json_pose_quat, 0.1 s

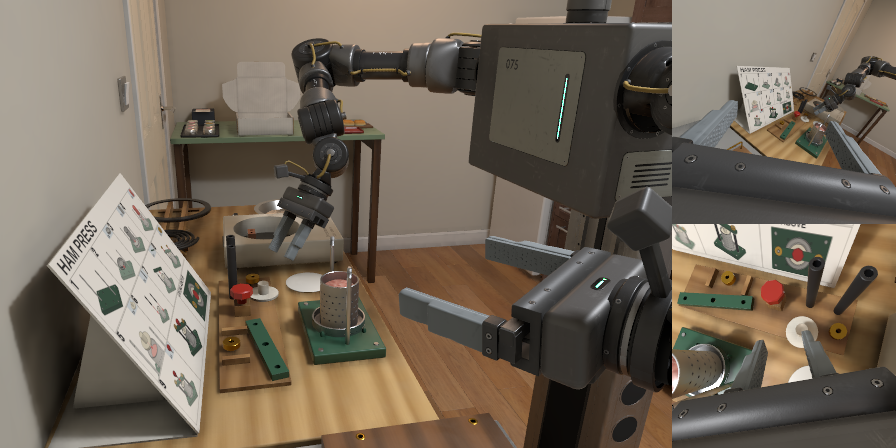R 510 -209 951, 54 23 -81, 39 -92 0, 44. L 496 418 1179, 45 -89 -7, -89 -45 9, 110. Camera 716 763 1364, -29 -89 -34, -95 30 2
{"right": {"position": [0.510, -0.209, 0.951], "rotation": [0.063, -0.933, -0.187, -0.302], "gripper": 0.044}, "left": {"position": [0.496, 0.418, 1.179], "rotation": [0.383, 0.639, -0.356, 0.565], "gripper": 0.110}}

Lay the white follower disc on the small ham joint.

{"right": {"position": [0.519, -0.232, 0.923], "rotation": [0.054, -0.935, -0.167, -0.309]}, "left": {"position": [0.497, 0.419, 1.179]}}
